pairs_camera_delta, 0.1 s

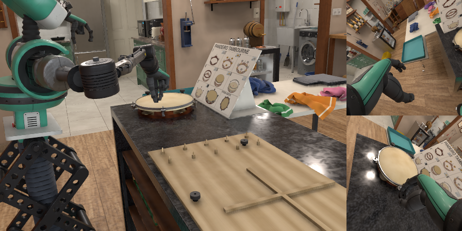R -67 -69 1341, 8 95 30, 32 -31 90, 17, tips 14 31 124, 24 64 125, 6 64 125, -10 42 56, -22 41 51. L -458 -380 1703, 9 95 31, -71 28 -65, 75, tips 15 -2 124, 24 -92 125, 7 -92 125, -10 -40 66, -21 -39 60. Base. Camera 444, -6 -95 -30

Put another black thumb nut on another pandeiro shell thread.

R: position x=-37 y=-14 z=+53 rotation rx=-0.4 ry=-9.3 rz=-2.8 grip=-15 thumb thumb_x=+1 thumb_y=+10 thumb_z=-3 index index_x=-1 index_y=-4 index_z=-1 middle middle_x=+0 middle_y=-4 middle_z=-2 ring ring_x=+0 ring_y=+0 ring_z=+0 little little_x=+1 little_y=-1 little_z=+1 | L: position x=+0 y=+0 z=+0 grip=-1 thumb thumb_x=+0 thumb_y=+0 thumb_z=+0 index index_x=+0 index_y=+1 index_z=+0 ring ring_x=+0 ring_y=+0 ring_z=+0 little little_x=+0 little_y=+0 little_z=+0 | base forward=+0 left=+0 turn_left=+0.0
